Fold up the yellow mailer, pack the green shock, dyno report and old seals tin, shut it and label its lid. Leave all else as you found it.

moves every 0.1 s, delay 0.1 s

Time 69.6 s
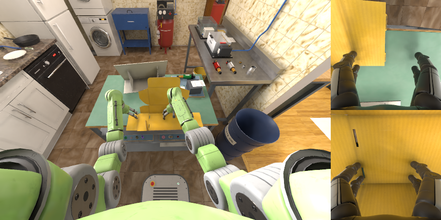C554 R516681369500600501400500496112t518436647i518564646m482564646r482436647e538611295 L429678368500599511400500498126t519574647i518426647m482427646r482574646e445626287 E500554

Rr500503501 L500501511
L500501530502500500500
Rt500499500 L499501545503500500500
Rt500499501i500500502 L499502549503500500500
L510501540503500500500
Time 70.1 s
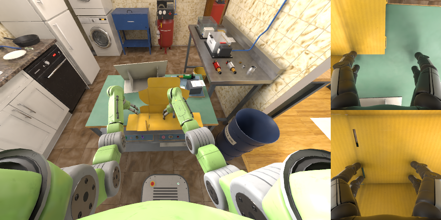C554 R516681368500600502400500496111t518436646i518564646m482564646r482436646e538611294 L429679381500599513400501497126t519574647i518426647m482427646r482574646e443622296 E500554

L528500525
L532500504500500501500
L521500483498500501500
Ri500501500 L508500469497500500500
L503500465496500499500
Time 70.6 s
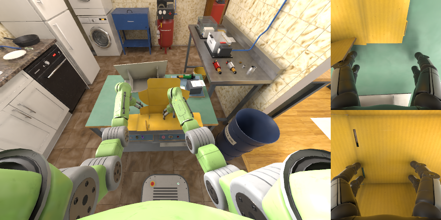C554 R516681368499600501400499496111t518436647i518564648m482564646r482436647e538611294 L438679384499599513400500497126t519574647i518426647m482427646r482574646e447619301 E500554

L508497465495500500500
Ri500501500 L521493463496500500500
L532493470497500500500
L538496485i500498499
L540499497
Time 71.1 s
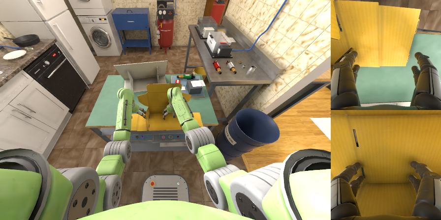C554 R517681369500600501400500496112t518436647i518564647m482564646r482436647e538611295 L448676367499600509400500497126t519574647i518427647m482427646r482574646e451625287 E500554

Ri500501500 L539501501
L535501503m500496499
L528502508i500501500m500495499
Rr500502501 L519503510i500501500
L510503511m500497499
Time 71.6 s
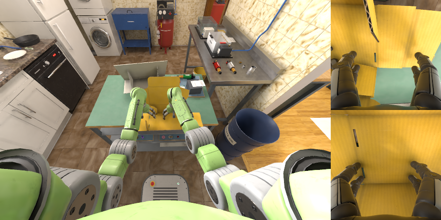C554 R516681369500600501400500496112t518436647i518564646m482564646r482436647e538611295 L465676368499600507400500497126t519573647i518426646m482426647r482574646e457623287 E500554

L506503503499500499500
Ri500501500 L508504489497500499500
L512504479496500500500
Rt500500499 L513504476495500500500m500500501
L510507481496500500500m500501500
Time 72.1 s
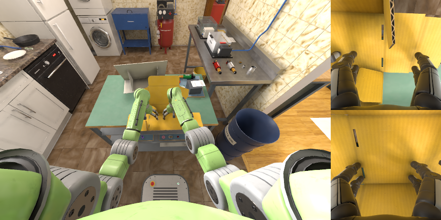C554 R516681368500600501400500496112t518436647i518564646m482564646r482436647e538611295 L470677363500600503400500497126t519574647i518427646m482424646r482574646e458623287 E500554

L505513491
Ri500501501 L501518498m500502500
R503516496498501500500t500500501m500500501 L498518501499500500500
Re501504499 L498515501t499500500e499508501
Ri500501501 L498515500i500501501m500501501
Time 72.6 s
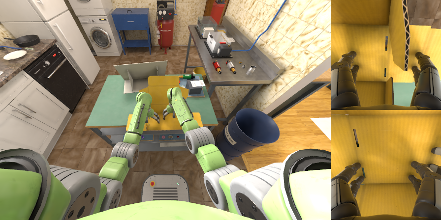C554 R516681369500600502400500496113t518436646i518565646m482564647r482437647e537611295 L471682360500600501400500497126t520574646i518425646m482425646r482574646e458625285 E500554

R502517496i500500501 Lr500500501
Rm500499500r500500501 Lm500502501
Ri500500501 Lt498499501
R506509495t500493500i500506501m500506500r500493501 Li500502501
R514494493499501499500t500489500i500512500m500510500r500487500 Lm500503501r500499500
R525482492500501498500i500511499r500486499 Li500502502
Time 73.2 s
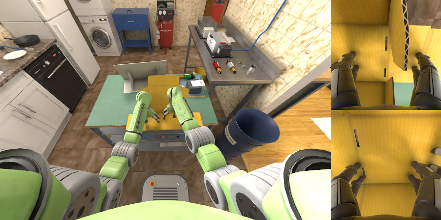C554 R517680369500600501400500496117t518434647i518567647m482565647r482436647e538610295 L471681361500600501400500497126t519575646i518425646m482425646r482574647e458625285 E500554

R535475492502501497500t500497500i500505499r500494499
R542478490502501496500i500498500r500501500 Lt498498501i500503502
R545480489502501496500 Lm500504502
R545480489501501496500i500498500
R544480489501501495500 Lt498497501i500504501
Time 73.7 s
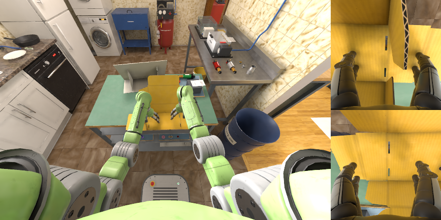C554 R535670362505600505400505497126t518426647i518575647m482574647r482426647e544610284 L471681360500600500400500497126t519575646i518425647m482425646r482575646e458625285 E500554

R540480484503501494500 Lm500504502r500498501
R533479475507501493500
R528479468509502493500 Lt497496502m500505502
R525479464510502492500
R522482461509502493500 Li500505502
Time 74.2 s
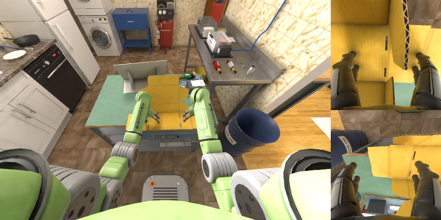C554 R554658351514598516401515499126t518426647i518574646m482574647r482426647e549610266 L471681360500600501400500497126t519575646i518425646m482425646r482575646e458625285 E500554

R518489459508502495500 Lt498495502r500497501
R513497456508502497500 Lm500505502
R509503453507501498500
R506513463505501499500 Lt498494502m500506502
R502527483
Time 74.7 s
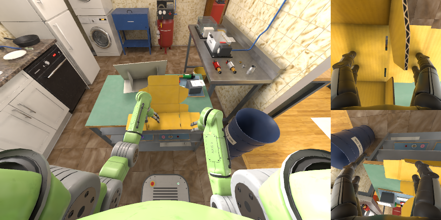C554 R563653328522592532402522504126t518426647i518574646m482574647r482426647e551612234 L471681360500600501400500497126t518575646i518425646m482425646r482575646e458625285 E500554

R500538498 Li500506503
R499541503 Lr500497502
R499534509 Lt499494502
R499520518 Lt499493502m500507502
R498508527 Li500507502
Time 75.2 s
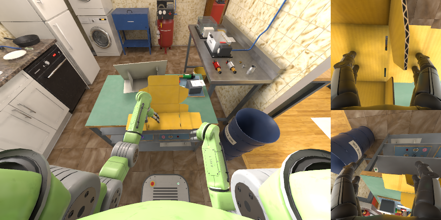C554 R564670324522592533403522505126t518426647i518574646m482574647r482426647e551620228 L471681360500600501400500497126t518575646i518425647m482425646r482574647e458625285 E500554

R498503533500499502500
R498501535
R498501536500499502500 Lr500496501
R495501534497499503500 Lt499493503i500508503
R491501530493499506500 Lt499492503m500506503
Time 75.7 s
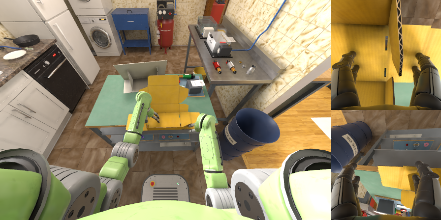C554 R563672340520592533402520504126t518426647i518574646m482574647r482426647e551623243 L471681360500600501400500497126t518575646i518425646m482426646r482575647e458625285 E500554

R488501527490498508500
R487501526489498508500m500501499
R481501522488498507500 Li500509503
R471503513488499506500
R464504506488500505500m500503499 Lt499492503
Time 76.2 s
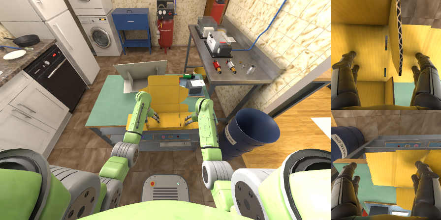C554 R557673353507598517400508498126t518426647i518574646m482572647r482426647e551620266 L471681360500600501400500497126t518575646i518425646m482426647r482574646e458625285 E500554

R462505504488500505500m500503499
R465504501491500504500m500501500 Lt499491503m500507502
R472504496495500502500
R481504492i500504499 Li500509504
R490503492 Li500510504m500507503
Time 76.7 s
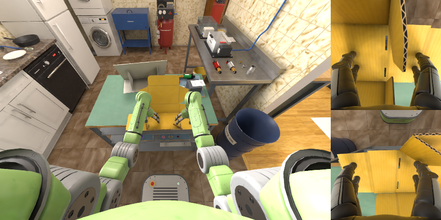C554 R539675352500600500400500498126t518426647i518572647m482575646r482426647e547617277 L471681360500600501400500497126t518575646i518425646m482426646r482574646e458625285 E500554

R500501498i500503499m500499500
R509499510 Lt499491503r500496502
R521499515
R535500511i500499500
R544500505 Li500511504m500508503
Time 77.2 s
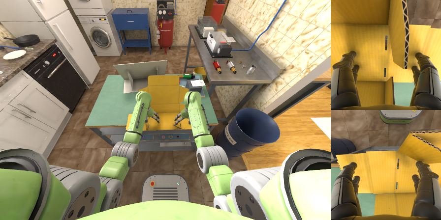C554 R541675353500600500400500497126t518426647i518576646m482574646r482426647e548617277 L471681360500600501400500497126t518575646i518425646m482426646r482574647e458625285 E500554

R546501503i500499500 Lt499490503
R543502506501500499500i500499500
R537503512504500499500 Lt499490504
R533504517505500500500
R531504519506500500500 Li500512504
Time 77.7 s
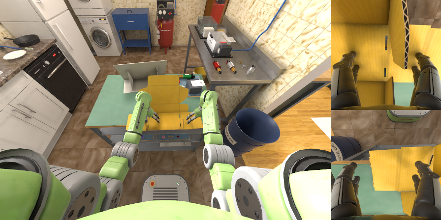C554 R564675356500600503400500497126t518426647i518574646m482574646r482426647e555617279 L471681360500600501400500497126t518575646i518425646m482426647r482574647e458625285 E500554

R524503515505500499500
R511502508
Lt499489503r500495501
hold
R499501501
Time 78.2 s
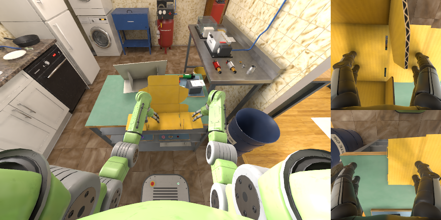C554 R574676362500600509400500497126t518426647i518574646m482574646r482426647e558617282 L471681360500600501400500497126t518575647i518425646m482426647r482574647e458625285 E500554

hold
R499501502
R498502503
R498503504 Lr500496502
Lt499488504i500513505
hold
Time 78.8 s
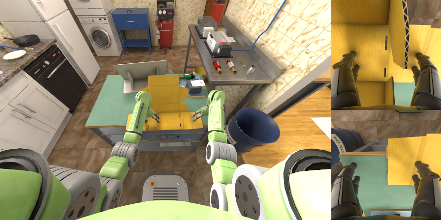C554 R574677362500600509400500497126t518426647i518574646m482574646r482426647e558617282 L471681360500600501400500497126t519575646i518425646m482426647r482574646e458625285 E500554

hold
R498501522501500500500 Li500513504
R497502542502500500500
R497503552503500500500 L499516499
R497504551504500500500 Lm500508502
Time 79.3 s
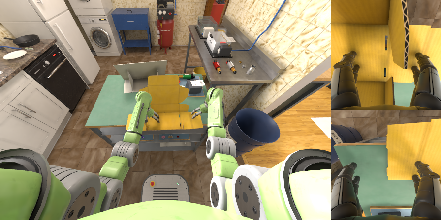C554 R574677368500600510400500497126t518426647i518574646m482574646r482426647e559616290 L471681361500600501400500497126t518574646i518425647m482426647r482574647e458625285 E500554

R497502551504500500500
R494502549504500500500 Lt499487504i500513504
R480501534
R466501514 Li500514504m500507503
R473500490499500500500
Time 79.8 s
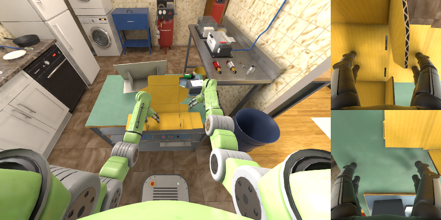C554 R570678394499599515400500497126t518426647i518574646m482574646r482426647e559607309 L471681360500600501400500497126t519575646i518426646m482426646r482574646e458625285 E500554

R489499473497500500500
R498500465496500500500i500501500 Lt498487504
R498500463495500500500
R488495462495500500500e494507469 Le500506497
R476490462496500500500 Li500514505
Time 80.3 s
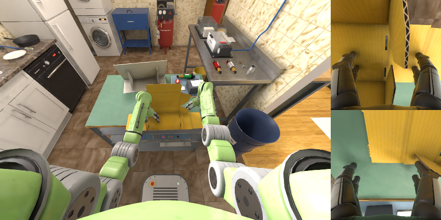C554 R563677381500599511400500497126t518426647i518574647m482574646r482426647e556613298 L471681360500600501400500497126t519575646i518426646m482426647r482574646e458625285 E500554

R466492475 Lt498486504
R462498489
R460501497
R462502499 Lm500507503r500496502
R468502504m500504499
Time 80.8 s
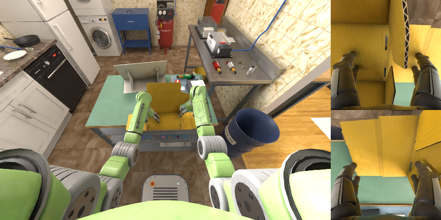C554 R547674369500600508400500497126t518426647i518574647m482570648r482426647e549616288 L471682360500600501400500497126t518574646i518426646m482426647r482574647e458626285 E500554

R476503509m500505499
R485505510m500504499 Lt499487504
R495506508499500500500m500503499
R510507496496500500500 Li500515505
R524508485493500500500
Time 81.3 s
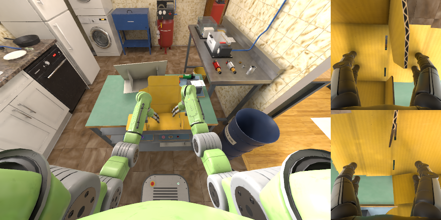C554 R536676372500600507400500497126t518426647i518574647m482575646r482426647e546616292 L471682360500600501400500497126t518574647i518426646m482426647r482574647e458626285 E500554

R535506487494500500500m500499500
R541503496 Lt499488504
R542500501500501499500m500499500 Lr500496501
R538500498502504498500m500499500 Lm500507502
R525497490507509496500e505507474 Le500506497
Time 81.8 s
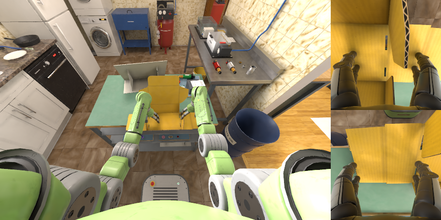C554 R554678367500600501400500498126t518426647i518574647m482575646r482426647e552616290 L471681360500600501400500497126t518574647i518426647m482426647r482574647e458626285 E500554

R513493482512514494500
R506491477514517493500
R505491476513517493500 Lt498488504m500506502
R504492476514517493500 Li500515504
R504494475514517493500
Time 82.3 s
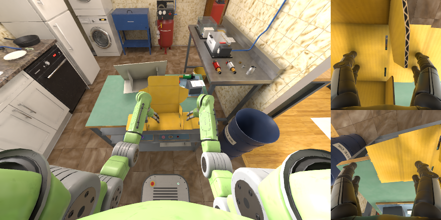C554 R563674358511597519403507522126t518426647i518574647m482574646r482426647e552622270 L471682361500600501400500497126t518574647i518426647m482426647r482574646e458626286 E500554

R504495474515517493500
R504495474515517493500
R504495474515516493500
R504498474515516492500 Lt499488504
R503508473515514492500 Lr500496502
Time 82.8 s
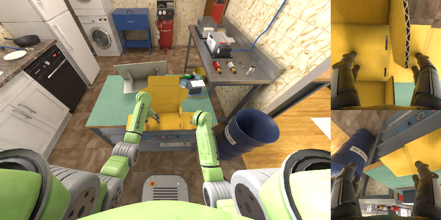C554 R566669344532587539415508553126t518426647i518574647m482574646r482426647e551627244 L471682361500600501400500497126t518574647i518426646m482426646r482574646e458626285 E500554

R503518471515512491500 Li500515505m500505503
R503526468515510490500
R502531468515509490500
R502534473513507491500
R502536480511506492500
